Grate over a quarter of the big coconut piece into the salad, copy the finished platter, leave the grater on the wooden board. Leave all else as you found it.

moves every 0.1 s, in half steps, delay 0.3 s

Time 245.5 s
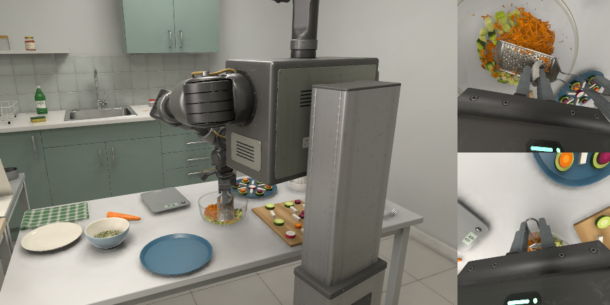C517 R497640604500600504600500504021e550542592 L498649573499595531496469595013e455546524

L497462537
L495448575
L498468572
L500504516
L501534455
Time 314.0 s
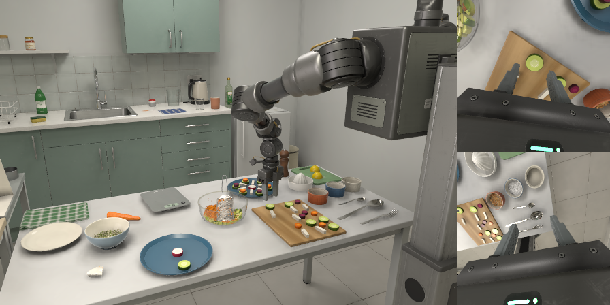C517 R650576626500600500593500537060e706484617 L545651586500600500574500568051e518546544

hold
hold
hold
hold
hold
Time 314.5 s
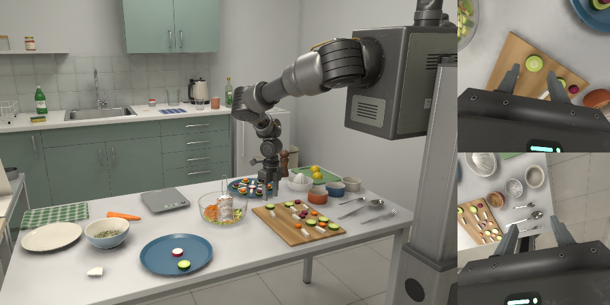C517 R650576626500600500593500537060e706484617 L545651586500600500574500568051e518546544

L502524499
L503546500500500500496
L503552500
L498542501
L500526500500500500496
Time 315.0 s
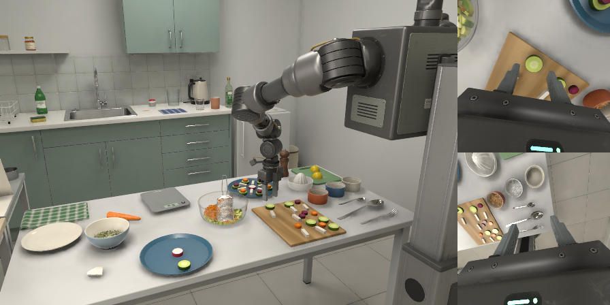C517 R650576626500600500593500537060e706484617 L545651586500600500574500568051e519547544

L502508499500500500496
L500500500501500502496
L499498498500500500496
L499498498500500500496
L498500501500500500496
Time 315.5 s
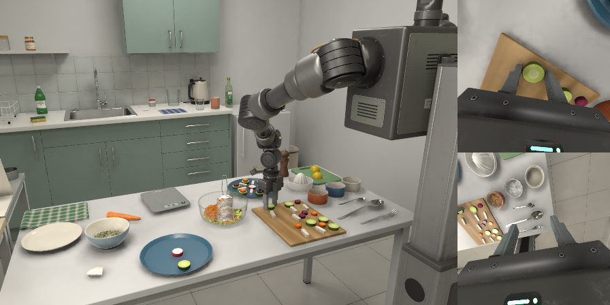C517 R650576626500600500593500537060e706484617 L545662586500600500574500568043e524553545

hold
L500500500500500500496
hold
hold
L500498500500500500506
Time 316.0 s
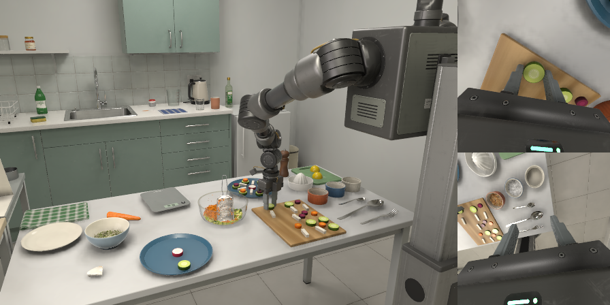C517 R650576626500600500593500537060e706484617 L545662586500600500574500567038e524553545

L497480497
L494448490
L481424474500496500500e439448481
L467416455500492500500e423440465
L453422438499490498500e418444449
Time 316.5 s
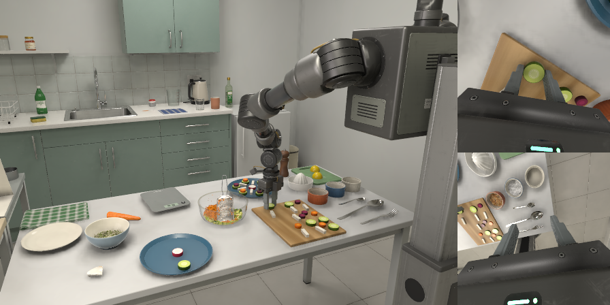C517 R650576626500600500593500537060e706484617 L545662586500600500574500567037e523552544

L445430429499490498500
L441444421499488498500
L437458417500486500500
L433470412498484501500
L432480411497484500500
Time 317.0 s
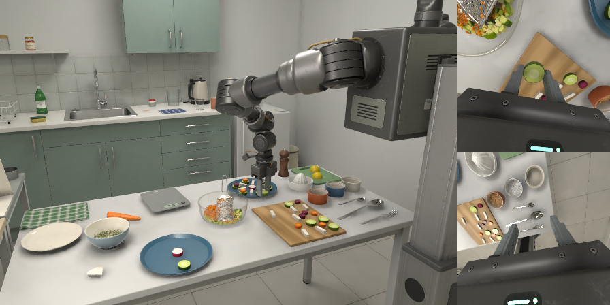C517 R650576626500600500593500537060e706484617 L535640574500600501569500572037e503538533

L432488411499482498500
L431494409500482500500e457480397
L432502411500484500500e467480402
L432506411500484500500
L432514411500484500500
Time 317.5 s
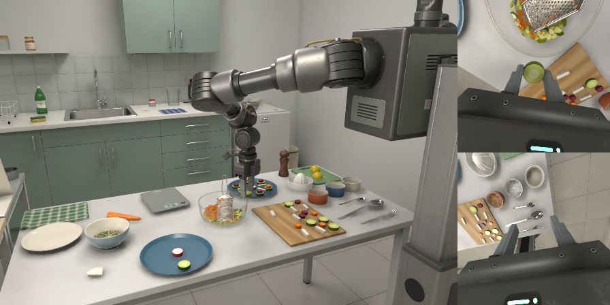C517 R650576626500600500593500537060e706484617 L517633550500600500558500582037e487531509

L432522411500482500500
L435530414500484500500
L437538417500486500500
L439548418500486500500
L441558424500488500500
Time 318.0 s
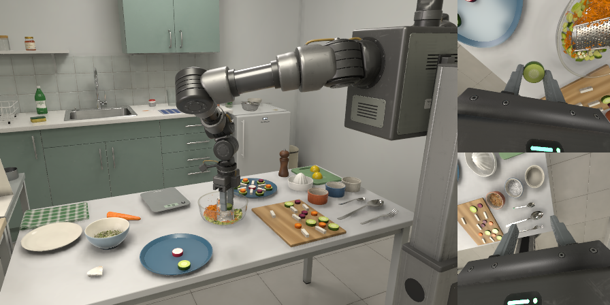C517 R650576626500600500593500537060e706484617 L499635526500600500544500590037e480528482

L449562433498490501500
L458560444501492502500
L472544464501494502500
L487520482
hold
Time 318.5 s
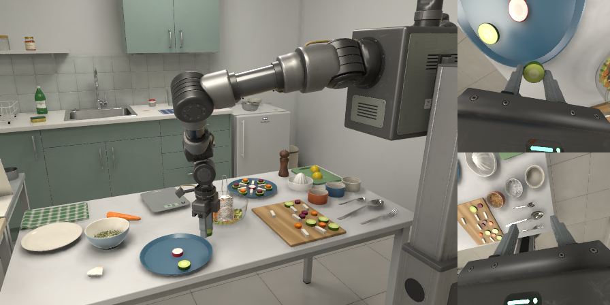C517 R650575626500600500593500537060e706484617 L483649505501600500533500594037e481530468

hold
L500498500
hold
hold
hold
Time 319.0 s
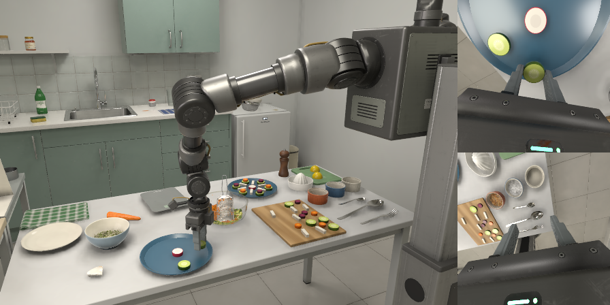C517 R650576626500600500593500537060e706484617 L479655501500600500531500595037e481533467

L501520502e500506518
L503538500e504522526
L501540502
L500534500500500500511
L500520500
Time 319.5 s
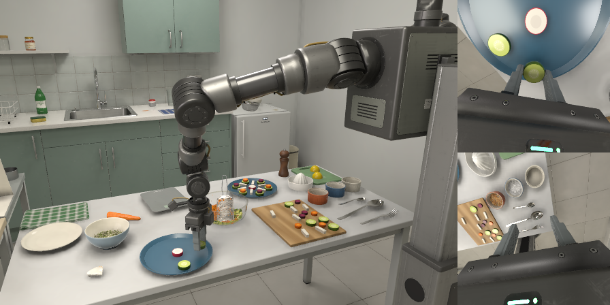C517 R650576626500600500593500537060e706484617 L479656500500600500531500595037e481533469

L499506498
hold
hold
hold
hold
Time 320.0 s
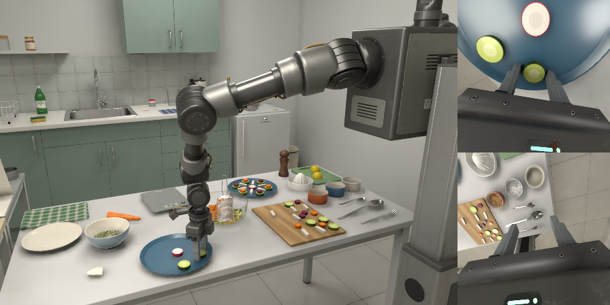C517 R650576626500600500593500537060e706484617 L479664501500600500531500595048e482538472

hold
hold
L511470504
L526442509
L557444520
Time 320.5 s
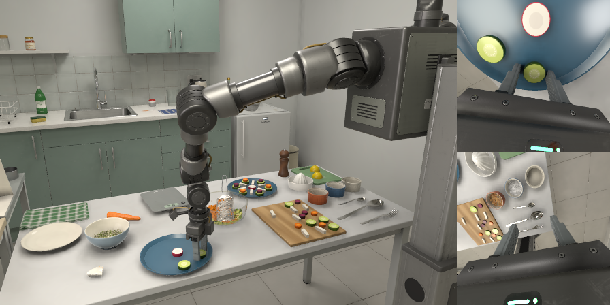C517 R650576626500600500593500537060e706484617 L479664501500600500531500595048e482538472

L586462530
L599474534
L603478538e500508537
L602484537
L602488537
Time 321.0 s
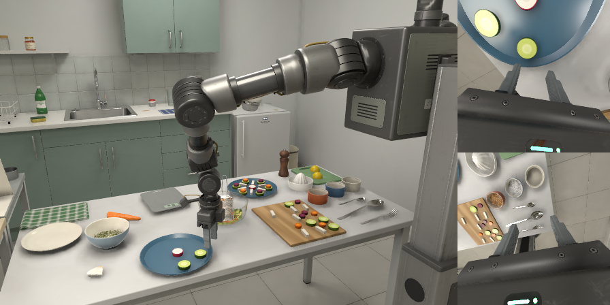C517 R650575625500600500593500537060e706484617 L490653504500600500531500595048e481533469

L604490535
L601492535500500500503
L602494537e523536586
L604494535e532538596
L601494535e540538600
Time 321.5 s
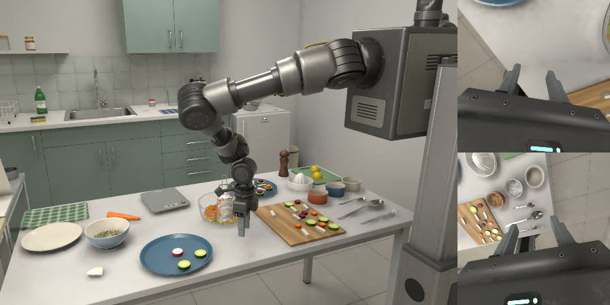C517 R650576626500600500593500537060e706484617 L518649514500600500531500595048e483538482

L602496537e551540604
L603498538e562540607
L604498535e572538607
L602500534e581536602
L601502535e589532595
